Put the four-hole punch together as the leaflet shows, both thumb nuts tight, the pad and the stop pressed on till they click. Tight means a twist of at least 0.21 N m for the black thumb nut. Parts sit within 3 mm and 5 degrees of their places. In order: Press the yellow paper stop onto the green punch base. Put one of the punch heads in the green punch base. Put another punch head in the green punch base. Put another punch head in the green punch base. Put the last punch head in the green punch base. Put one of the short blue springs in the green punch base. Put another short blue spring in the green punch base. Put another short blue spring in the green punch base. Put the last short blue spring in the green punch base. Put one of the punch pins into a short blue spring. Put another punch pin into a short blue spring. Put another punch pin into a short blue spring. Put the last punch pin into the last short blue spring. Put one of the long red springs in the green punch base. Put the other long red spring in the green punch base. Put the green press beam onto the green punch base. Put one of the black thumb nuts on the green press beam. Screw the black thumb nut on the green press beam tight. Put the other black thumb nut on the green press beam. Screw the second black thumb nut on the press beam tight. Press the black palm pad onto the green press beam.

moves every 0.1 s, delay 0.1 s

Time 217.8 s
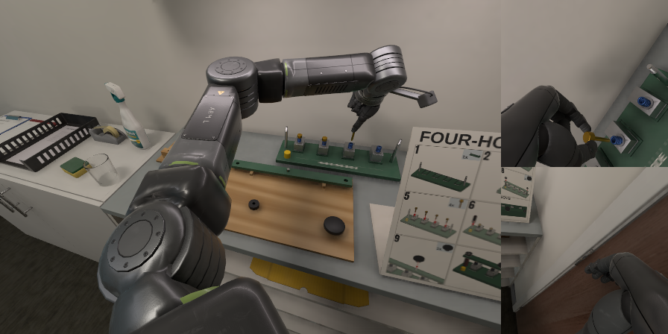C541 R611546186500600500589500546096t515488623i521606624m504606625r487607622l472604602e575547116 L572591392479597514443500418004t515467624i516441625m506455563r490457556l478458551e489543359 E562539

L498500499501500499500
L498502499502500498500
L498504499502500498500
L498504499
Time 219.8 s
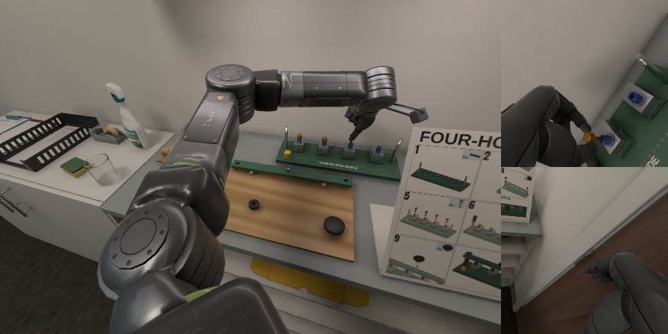C541 R611546186500600500589500546096t515488623i521606624m504606625r487607622l472604602e575547116 L572599392482597517443504418004t515467624i516441625m506455563r490457556l478458551e487546360 E562539

L499504500
L499504499
L499504499
L500504500
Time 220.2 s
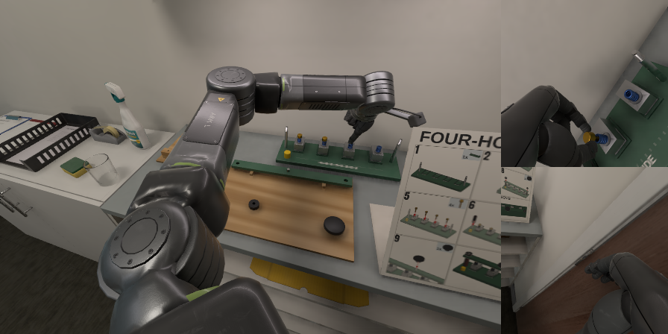C541 R611546186500600500589500546096t515488623i521606624m504606625r487607622l472604602e575547116 L572601392482597517443504418004t515467624i516441625m506455563r490457556l478458551e487547360 E562539

L500504500
L499504500
L499503500
hold
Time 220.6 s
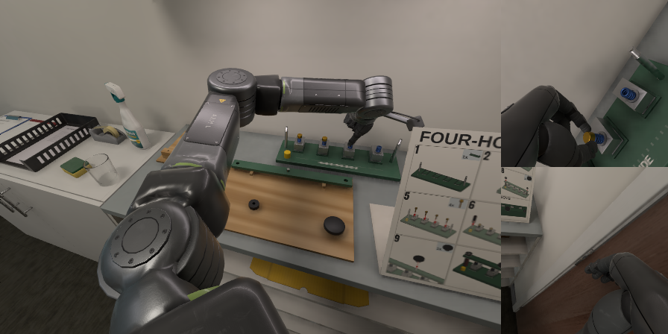C541 R611546186500600500589500546096t515488623i521606624m504606625r487607622l472604602e575547116 L572603392482597517443504418004t515467624i516441625m506455563r490457556l478458551e487548360 E562539

hold
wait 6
Lt501496499i501504499
L499498500t500499500i500501500
Lt500501500i500499500
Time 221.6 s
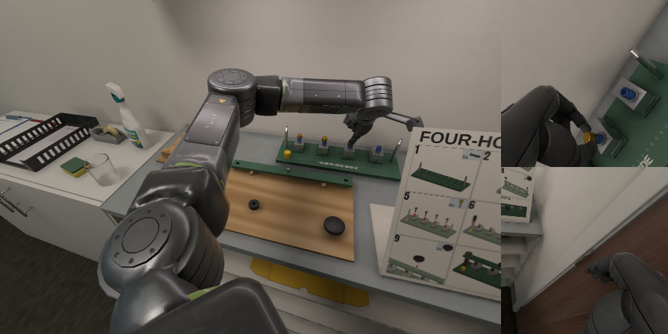C541 R611546186500600500589500546096t515488623i521606624m504606625r487607622l472604602e575547116 L572603392482597517443504418004t515467624i516441625m506455563r490457556l478458551e487548360 E562539

Lt500502500i500498500
Lt500502500i500498500
L500497500t500503500i500497500
L500491499t500504500i499495500m500500502r500502504l500501503
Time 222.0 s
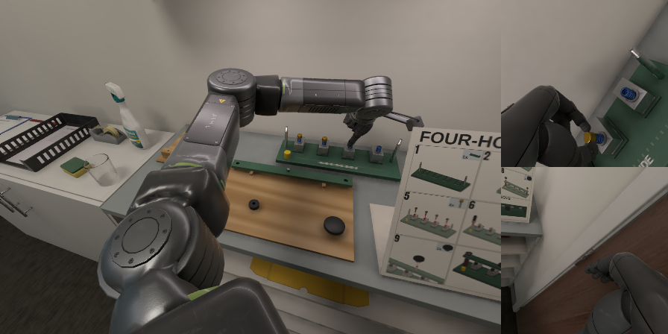C541 R611546186500600500589500546096t515488623i521606624m504606625r487607622l472604602e575547116 L572603392482597517443504418008t515470624i516438625m506455563r490457556l478458551e487548360 E562539

L497485499t500502500i499497500m500501507r500501504
L485480500500499500500t500504500i499495500m500500505r500502507l501502506
L471479501499497499500i500496500m500500503l501501503
L457486502498494498500m500501504r500500504
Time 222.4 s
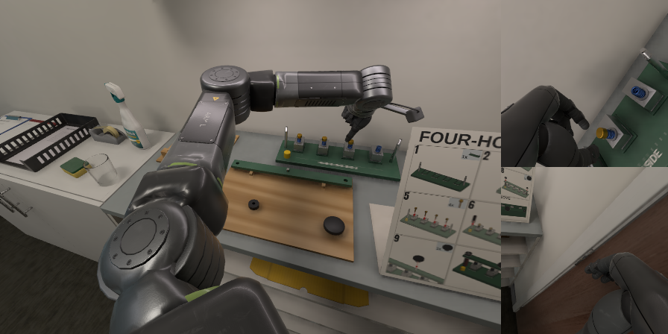C541 R611546186500600500589500546096t515488623i521606624m504606625r487607622l472604602e575547116 L567596392482597517444504417014t515474624i515433625m506456568r490459561l478460555e484547360 E562539

L448496502498491498500r500500502l500500502
L444500503498489498500m500501504r500500502
L445500502498489497500r500500502
L444500502497488497500m500499502r500500502l500500502
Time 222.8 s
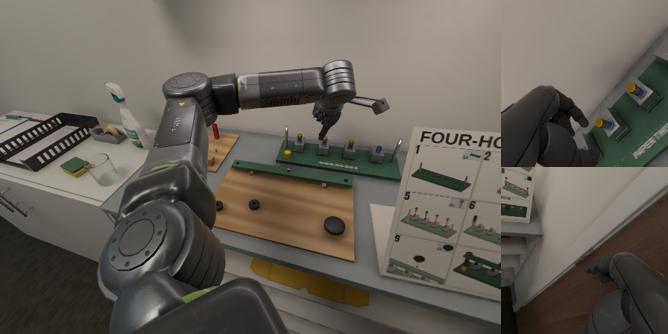C541 R611545186500600500589500546096t515488623i521606624m504606625r487607622l472604602e575547116 L546595393484598512456504410016t515475624i515430625m506457572r490459565l478460558e466549361 E562539

L444500502497488498500
L445500502498488498500l501500501
L445501502498488497500l501501501
L444501502498489497500
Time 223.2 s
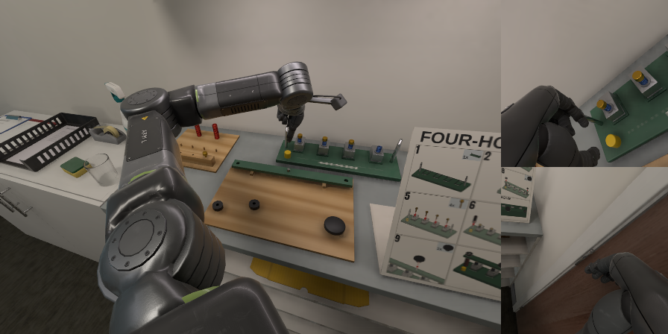C541 R611545186500600500589500546096t515488623i521606624m504606625r487607622l472604602e575547116 L518595394488599506475503403017t515475624i515430625m506457574r490459566l479461559e440555354 E562539

Re500500499 L444500502498489497500e458516477
L446500502499488497500e461518474
L445501502499488497500e464518472
L445500502499489497500e466515470
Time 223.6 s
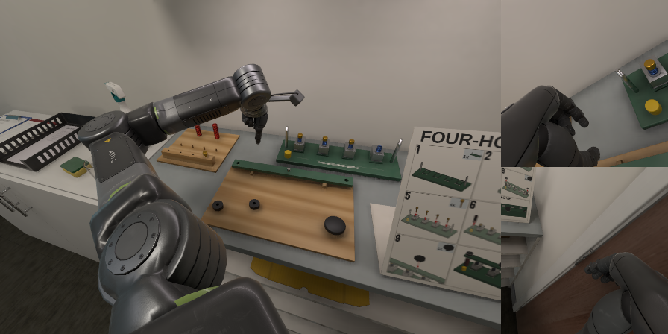C541 R611545186500600500589500546096t515488623i521606624m504606625r487607622l472604602e575547116 L494595395492600502492502400017t515475624i515430625m506457574r490459566l479461560e423562343 E562539

L445500502499488497500e468516468
L446500502499488497500e472515468
L446500502500489497500e476513468
L448502502500490497500e480514469
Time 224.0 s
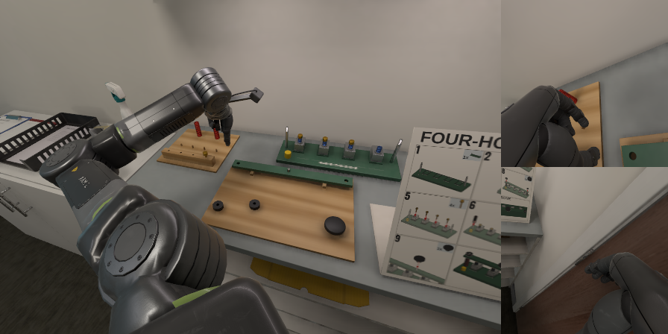C541 R611545186500600500589500546096t515488623i521606624m504606625r487607622l472604602e575547116 L470596396498600500510501400017t515475624i515430625m506457574r490459566l479461560e410569329 E562539

L453504502500492498500
L468510501500495499500
L484515500
L496511500
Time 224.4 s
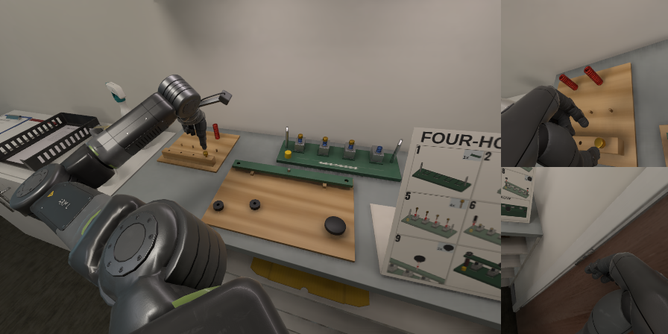C541 R611545186500600500589500546096t515488623i521606624m504606625r487607622l472604602e576547116 L456599397501600500518500402017t515475624i515430625m506457574r490459566l479461560e406572320 E562539

hold
hold
L501499500
hold
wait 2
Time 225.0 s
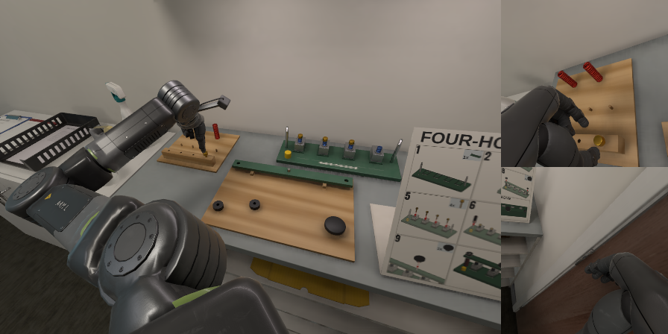C541 R611545186500600500589500546096t515488623i521606624m504606625r487607622l472604602e576547116 L455601397500600500518500402017t515475624i515430625m506457574r490459566l479461560e405572319 E562539

L502500501
hold
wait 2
L501506500
L501512500
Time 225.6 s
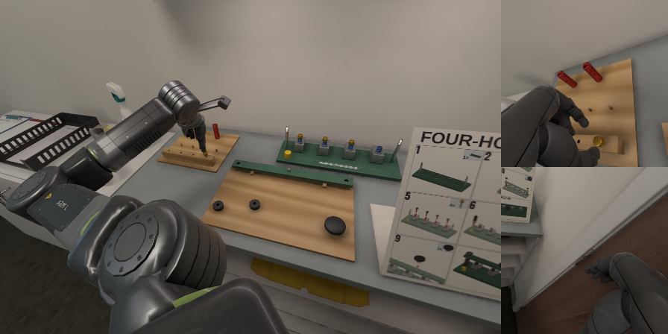C541 R611545186500600500589500546096t515488623i521606624m504606625r487607622l472604602e576547116 L455602397500600500518500402017t515475624i515430625m506457574r490459566l479461560e405572319 E562539

L501514499
L501512499t501498500i500502500
L501508500t500492500i500508500e500504498
L501504501t500491500i500509500e501503500
